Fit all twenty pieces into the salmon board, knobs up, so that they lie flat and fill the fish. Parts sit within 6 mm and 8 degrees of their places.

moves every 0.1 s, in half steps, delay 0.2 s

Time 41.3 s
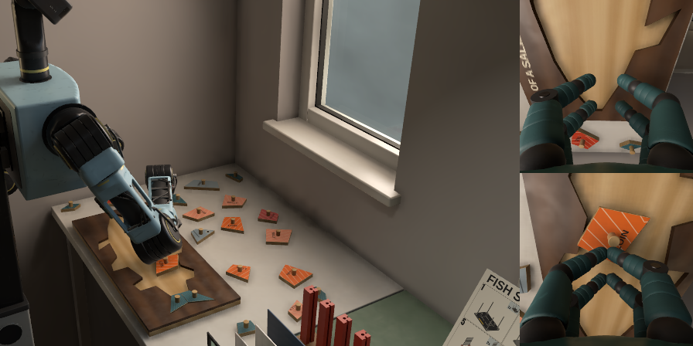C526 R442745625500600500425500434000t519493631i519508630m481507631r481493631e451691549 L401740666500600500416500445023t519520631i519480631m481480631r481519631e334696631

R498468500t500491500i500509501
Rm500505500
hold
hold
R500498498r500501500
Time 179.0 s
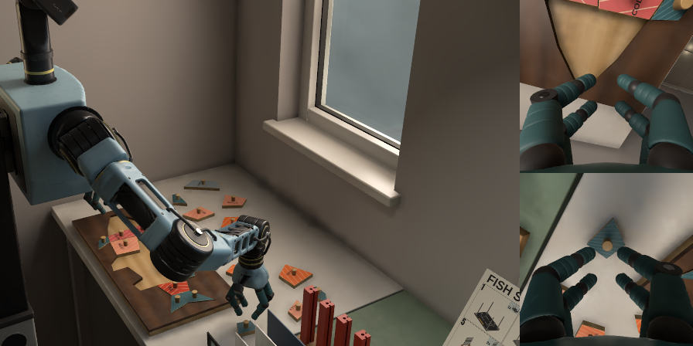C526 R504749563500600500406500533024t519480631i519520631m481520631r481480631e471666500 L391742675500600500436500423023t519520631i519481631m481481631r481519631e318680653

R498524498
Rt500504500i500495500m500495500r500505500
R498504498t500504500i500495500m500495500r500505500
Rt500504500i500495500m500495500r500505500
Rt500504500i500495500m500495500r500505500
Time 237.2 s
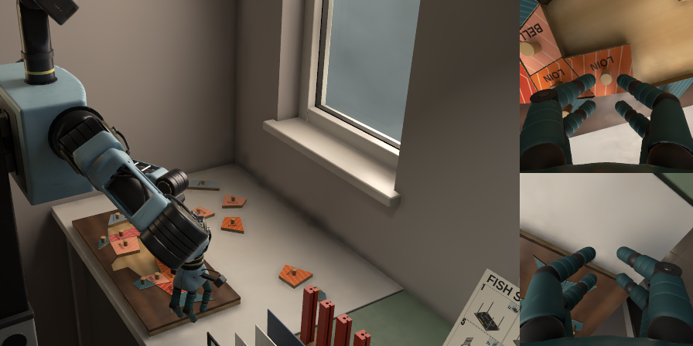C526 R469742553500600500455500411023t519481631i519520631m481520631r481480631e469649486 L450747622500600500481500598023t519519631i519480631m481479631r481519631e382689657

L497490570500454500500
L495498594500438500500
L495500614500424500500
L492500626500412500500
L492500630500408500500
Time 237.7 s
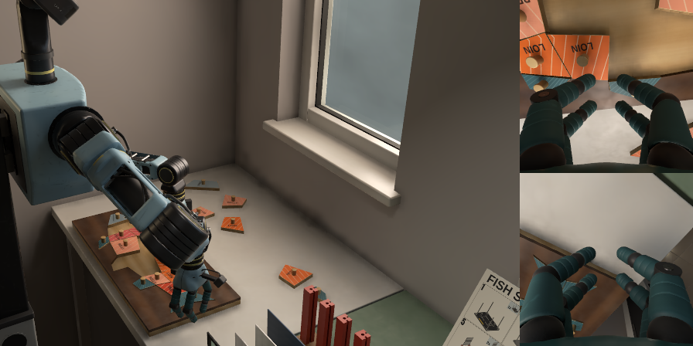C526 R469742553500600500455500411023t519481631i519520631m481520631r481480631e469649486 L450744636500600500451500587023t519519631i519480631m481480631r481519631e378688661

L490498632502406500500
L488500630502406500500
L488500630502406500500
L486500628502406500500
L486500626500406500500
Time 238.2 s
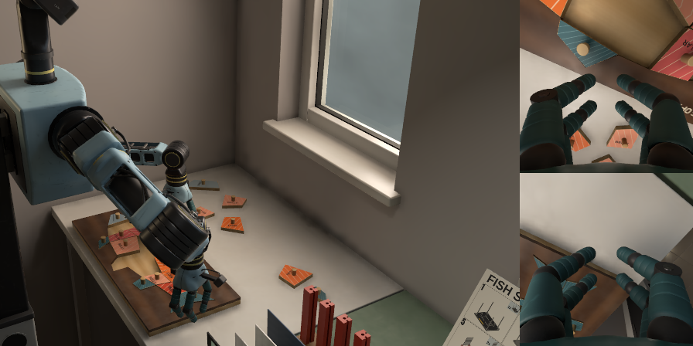C526 R469742553500600500455500411023t519481631i519520631m481520631r481480631e469649486 L449744661500600500409500541023t519519631i519480631m481480631r481519631e372688666

L485498622500406500500
L485498620502408500500
L485498618502408500500
L485500618502408500500
L487498616502406500500
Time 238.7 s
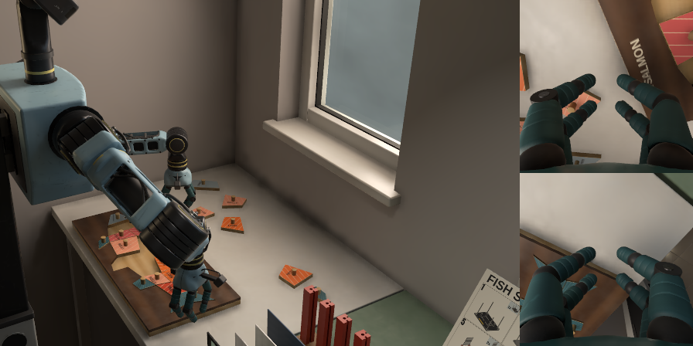C526 R469742553500600500455500411023t519481631i519520631m481520631r481480631e469649486 L446744686500600499402499478023t519519631i519480631m481480631r481519631e372686668

L489498610502410500500
L491498600502414500500
L491498586502426500500
L493498570502438500500
L495498554502454500500
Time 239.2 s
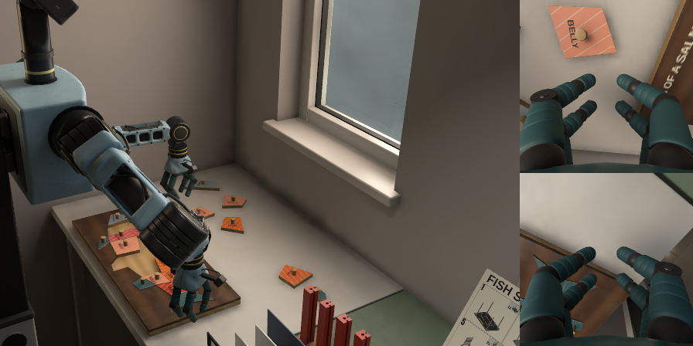C526 R469742553500600500455500411023t519481631i519520631m481520631r481480631e469649486 L444744707500600499432499426023t519519631i519480631m481480631r481519631e377683671

L496498536502468500500
L498498522502480500500
hold
hold
hold
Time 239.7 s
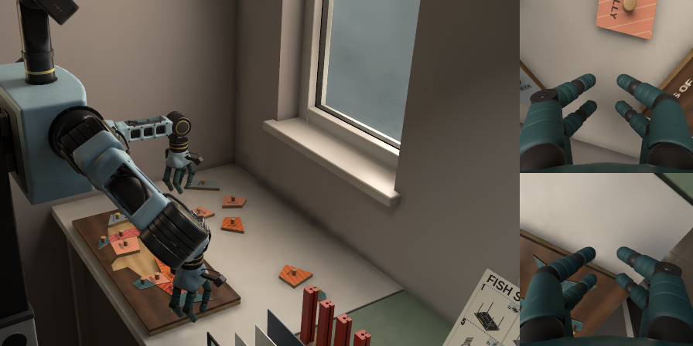C526 R469742553500600500455500411023t519481631i519520631m481520631r481480631e469649486 L444744715500600499451499413023t519519631i519480631m481480631r481519631e380680673

hold
B503502500
B513507500
B526515500
B537522500
B545527499
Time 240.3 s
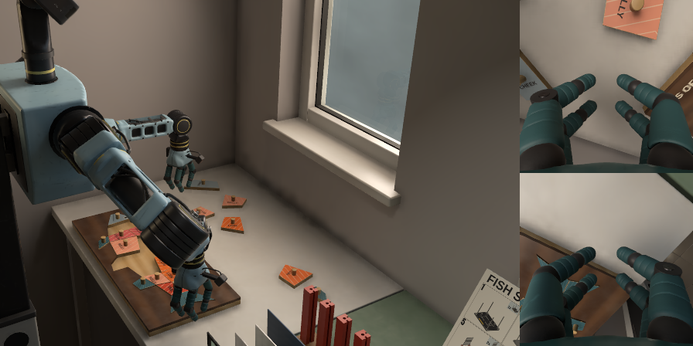C526 R471742556500600501454501411023t519481631i519520631m481520631r481480631e472649492 L446743718500600500451500413023t519519631i519480631m481480631r481519631e383680678

B547528499
B544526500
B535521500
B524514500
hold
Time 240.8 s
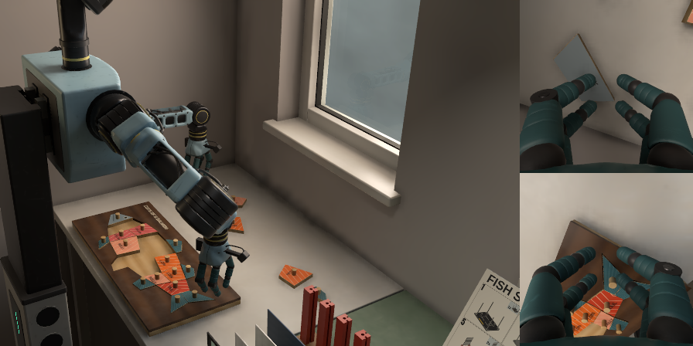C526 R483742582500600499454499411023t519481631i519520631m481520631r481480631e483649514 L458745744499600499451499413023t519519631i519480631m481480631r481519631e394680701

hold
hold
hold
hold
hold
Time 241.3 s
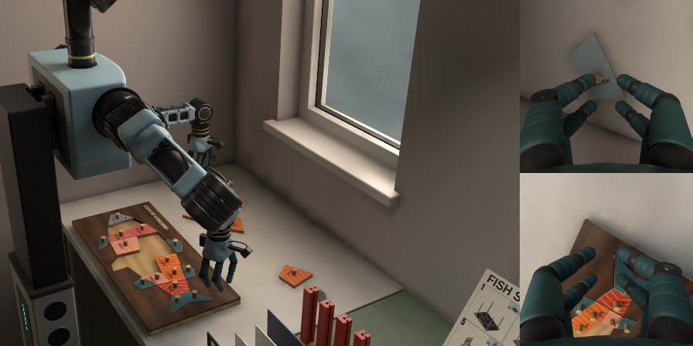C526 R484742582500600500454500411023t519481631i519520631m481520631r481480631e484649517 L458743744500600500451500413023t519519631i519480631m481480631r481519631e395680703

hold
hold
hold
hold
hold
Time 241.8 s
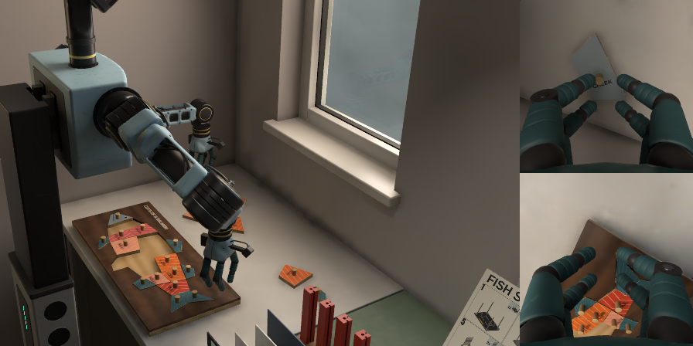C526 R484742583500600500454500411023t519481631i519520631m481520631r481480631e484649517 L459744745500600500451500413023t519519631i519480631m481480631r481519631e395680703

hold
L492510512
L484520522
L480524530
L482520528
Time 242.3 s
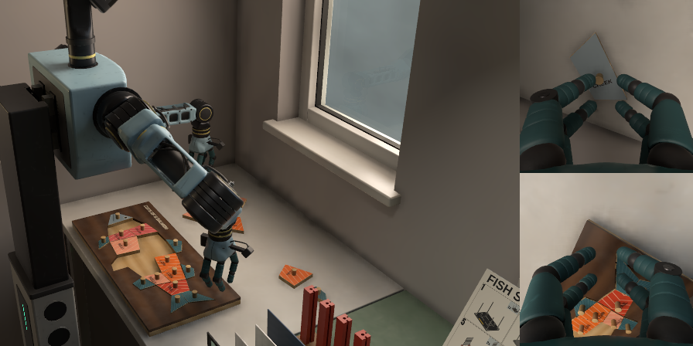C526 R484742583500600500454500411023t519481631i519520631m481520631r481480631e484649517 L458745747499600500451499413023t519519631i519480631m481480631r481519631e396680703

L488512520
hold
hold
hold
hold
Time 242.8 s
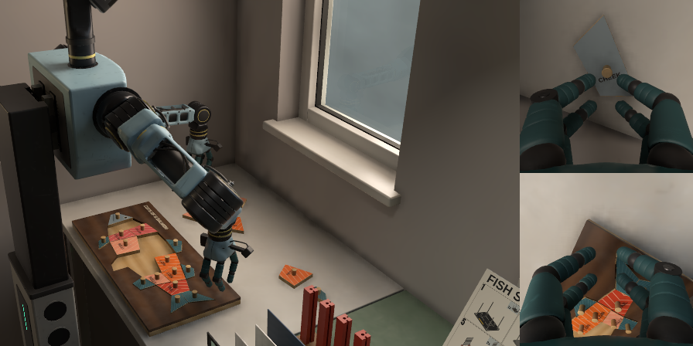C526 R484742583500600500454500411023t519481631i519520631m481520631r481480631e484649517 L456748750500600500451500413023t519519631i519480631m481480631r481519631e396678705

L498516498
L498532498
L498540498
L498536498t500496500i500505500m500504500r500496500
hold
Lm500504500
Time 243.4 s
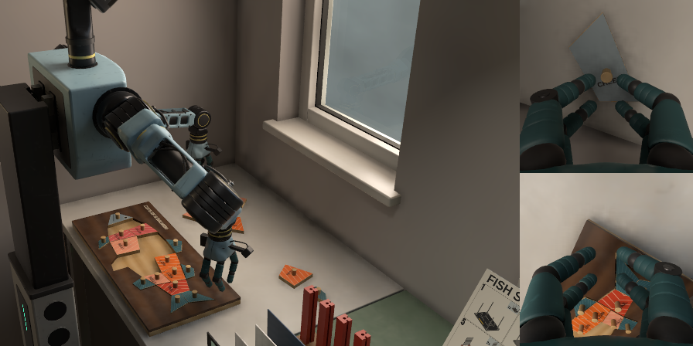C526 R484742583500600500454500411023t519481631i519520631m481520631r481480631e484649517 L456753750499600499451499413021t519519631i519481631m481481631r481519631e399678704

Lt500496500i500505500m500504500r500496500
Lt500496500i500505500m500504500r500496500
Lm500504500
L498500500t500501500i500499500m500504500r500496500
Lm500504500r500496500
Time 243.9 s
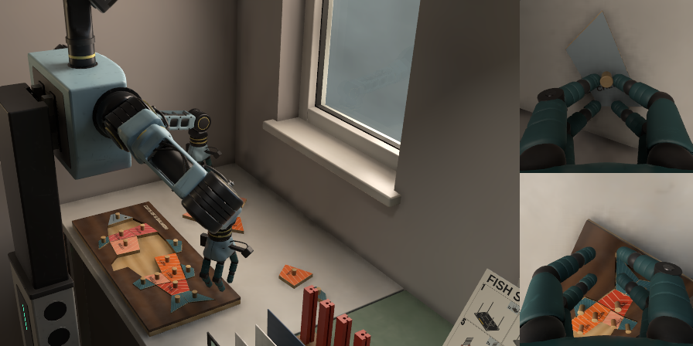C526 R484742583500600500454500411023t519481631i519520631m481520631r481480631e484649517 L456755750500600500451500413010t519513631i519487631m481487631r481513631e399678704

Lm500504500
Lm500504500r500496500
Lm500504500r500496500
Li500501500m500504500
Lm500499500r500496500
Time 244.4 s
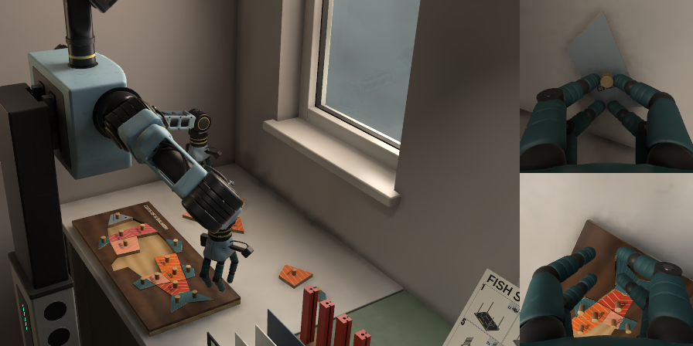C526 R484742583500600500454500411023t519481631i519520631m481520631r481480631e484649517 L456755750500600500451500413013t519515631i519486631m481493631r481508631e399678704

Lt500497499i500506498m500504498r500496498
Lt500496500i500505500m500503500r500497500
Li500505500
L498498498t500499500i500503499m500504499r500496499
Lt500496498i500508496m500509496r500491496
L498494498t500493496i500513494m500513493r500487493
L498472498i500512494m500512493
L494448494500498498500t500491497i500512495m500513493r500486493
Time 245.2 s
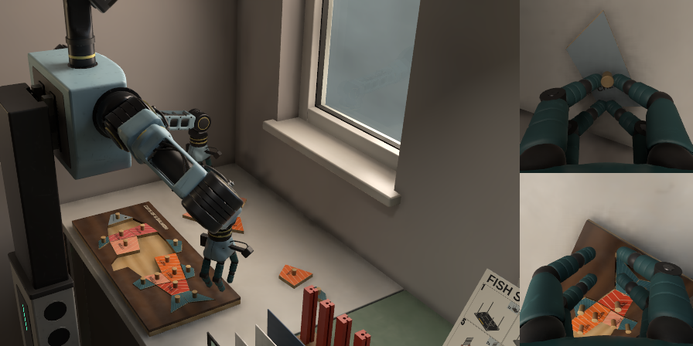C526 R484742583500600500454500411023t519481631i519520631m481520631r481480631e484649517 L456755750500600500451500413008t519513631i519489631m481494631r481506631e399678704

L484436482500494498500
L472436464500490498500
L455450437500484500500t500492497
L439466411500478500500
L423482385498472502500
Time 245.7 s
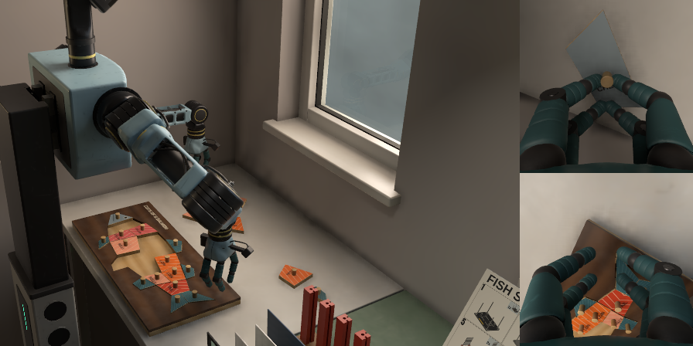C526 R484742583500600500454500411023t519481631i519520631m481520631r481480631e484649517 L453744746501600501455501411007t519512631i519489631m481494631r481505631e389683703

L410492367498466502500
L402496357498464502500
L400498351498462500500
L398500351498462500500
L398500349496460502500
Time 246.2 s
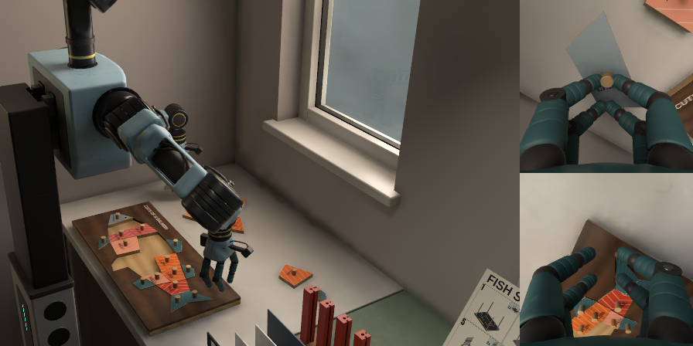C526 R484742583500600500454500411023t519481631i519520631m481520631r481480631e484649517 L437742721501600501475501403007t519512630i519489631m481494631r481505631e367692689

L398500351496460502500
L400500349498460502500
L400500349498462502500e391466389
L402500351498462502500e395452391
L410500365498466500500e405442401
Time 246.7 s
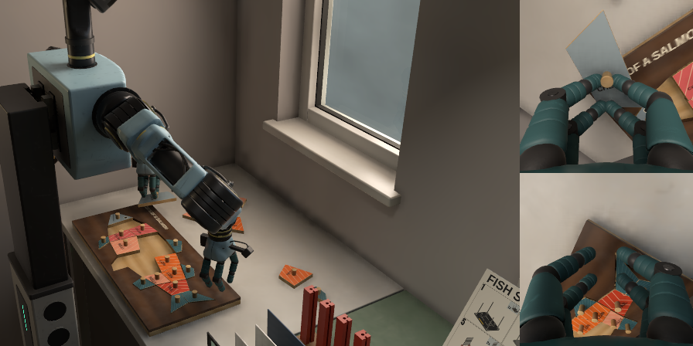C526 R484742583500600500454500411023t519481631i519520631m481520631r481480631e484649517 L418742692501600501500501400007t519512630i519489631m481494631r481505631e345692667

L423500383498470500500e419440413
L439500409498476500500e439446433
L455504431498482502500e457456453
L469520456498488502500
L482534474
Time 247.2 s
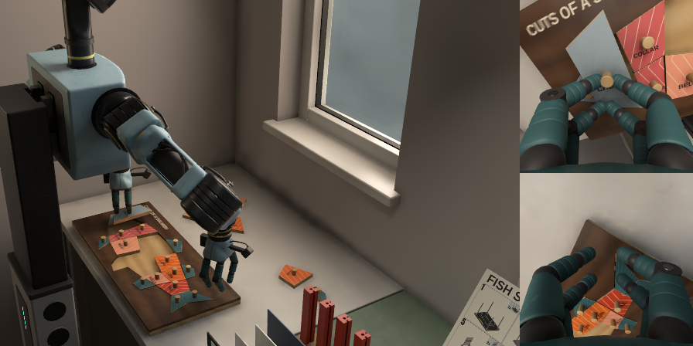C526 R484742583500600500454500411023t519481631i519520631m481520631r481480631e484649517 L404742669501600500520500402007t519512630i519489631m481494631r481505631e330681650

L490532488
hold
hold
L498502500
hold
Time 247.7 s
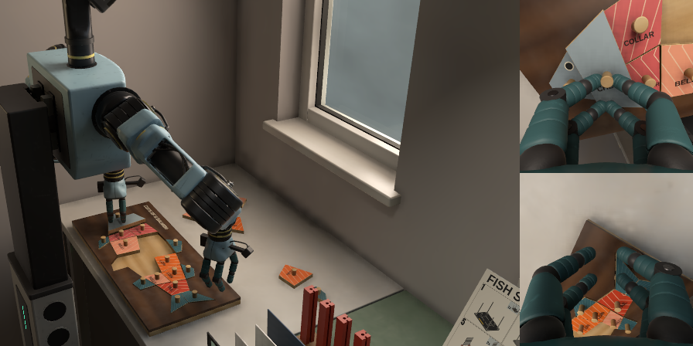C526 R484742583500600500454500411023t519481631i519520631m481520631r481480631e484649517 L402747666500600500523500403007t519512630i519489631m481494631r481505631e329679648

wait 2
L498500502
L496500504502498498500
L496504504
L496510504
L498518502500500500500
L498522502
L500520500
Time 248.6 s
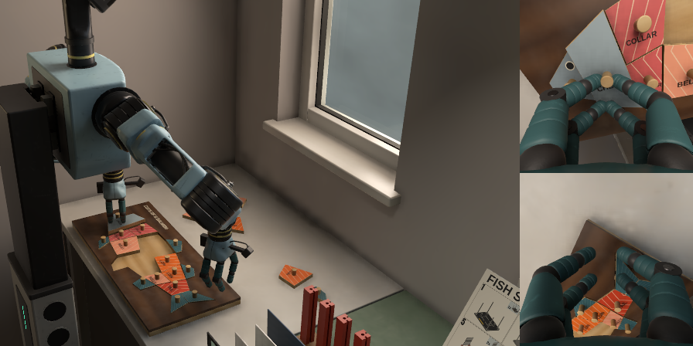C526 R484742583500600500454500411023t519481631i519520631m481520631r481480631e484649517 L401748667500600500524500403007t519512630i519489631m481494631r481505631e328679648

L498516500
hold
hold
hold
Lt500494498i500510496m500510496r500490496
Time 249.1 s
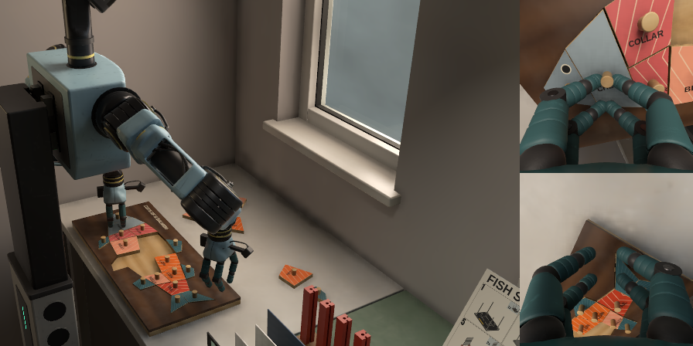C526 R484742583500600500454500411023t519481631i519520631m481520631r481480631e484649517 L401751667500600500523500403007t519512630i519489631m481494631r481505631e329679648

Lt500498500i500503499m500503499r500497499
Lt500501500i500499500m500499500r500501500
Lt500503500i500497500m500497500r500503500
Lt500505500i500495500m500495500r500505500
Lt500509500i500491500m500488500r500513500
Lt500506500i500494500m500487500r500514500
Lm500487500r500514500
L500498502t500499500m500490500r500510500
